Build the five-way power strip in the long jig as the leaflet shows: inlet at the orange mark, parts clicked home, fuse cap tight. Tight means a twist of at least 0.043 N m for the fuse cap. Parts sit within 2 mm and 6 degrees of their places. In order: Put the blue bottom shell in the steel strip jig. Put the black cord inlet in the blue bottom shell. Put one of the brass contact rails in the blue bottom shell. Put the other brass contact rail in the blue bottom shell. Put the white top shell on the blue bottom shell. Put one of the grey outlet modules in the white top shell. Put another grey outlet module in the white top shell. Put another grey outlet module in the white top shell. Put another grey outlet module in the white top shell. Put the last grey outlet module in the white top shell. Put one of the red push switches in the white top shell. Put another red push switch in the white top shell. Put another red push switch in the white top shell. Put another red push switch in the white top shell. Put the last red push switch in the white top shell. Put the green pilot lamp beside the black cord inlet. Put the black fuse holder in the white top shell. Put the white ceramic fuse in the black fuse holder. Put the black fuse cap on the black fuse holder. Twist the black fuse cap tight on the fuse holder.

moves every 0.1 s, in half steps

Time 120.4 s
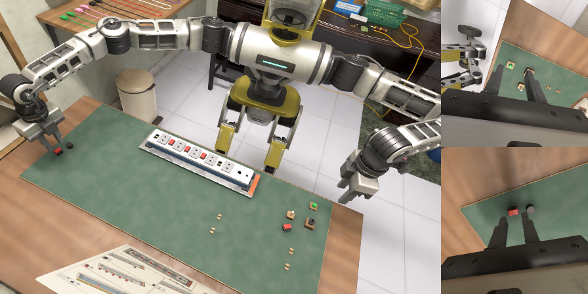C551 R389670374501600500550499587027e433607431 L600652336500600500476500403040e665604367

hold
hold
R500500500
R500504500
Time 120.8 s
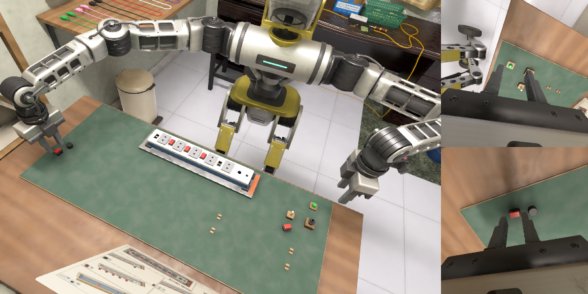C551 R389671374500600500550500587027e433607430 L600652336500600500476500403040e665604367

R500518500500502500500
R500530500
R500524500500502500500
R500510500
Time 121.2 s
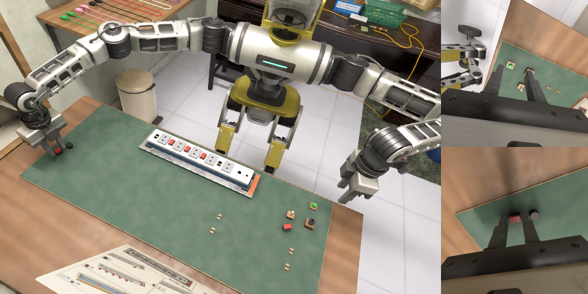C551 R389676374500600500551500586027e433609430 L600652336500600500476500403040e665604367

hold
hold
R500500500500500500473
hold
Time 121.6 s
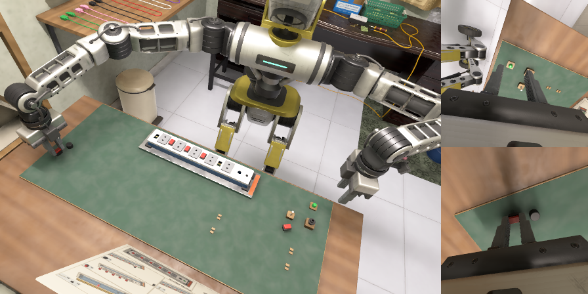C551 R389676374500600500551500586018e433609430 L600652336500600500476500403040e665604367

hold
hold
R502496500
R506476503
R512452503500498500500e496470520
